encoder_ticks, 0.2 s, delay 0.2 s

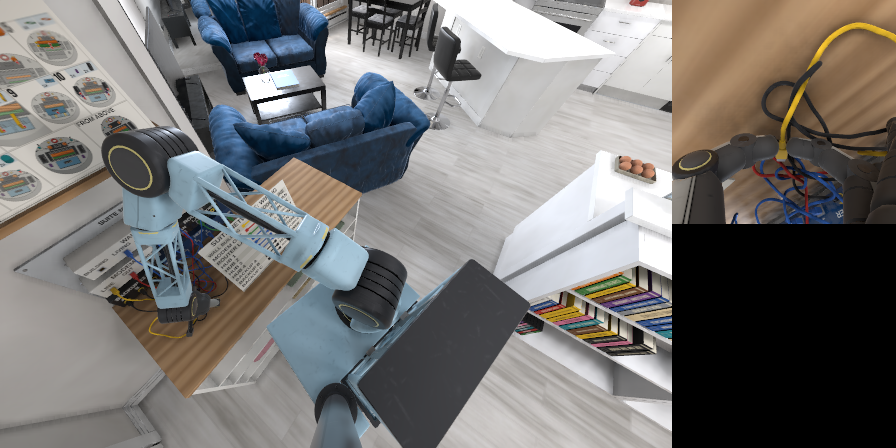R joints -23 62 30 116 -115 41 91, 530 433 854, 40 6 -91, 51 81 28, 7, tips 0 -18 158, 30 119 162, 0 13 160, -30 119 162. Torso joints 671. Base. Camera -7 158 1809, 41 -35 -84, -65 -76 0
1785,2753,2395,3364,738,2511,3086,7,0,-18,158,30,119,162,0,13,160,-30,119,162,671,0,0,2048

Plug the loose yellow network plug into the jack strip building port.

1787,2743,2397,3368,747,2508,3080,0,0,-9,153,30,106,170,0,-1,152,-30,106,170,671,0,0,2048
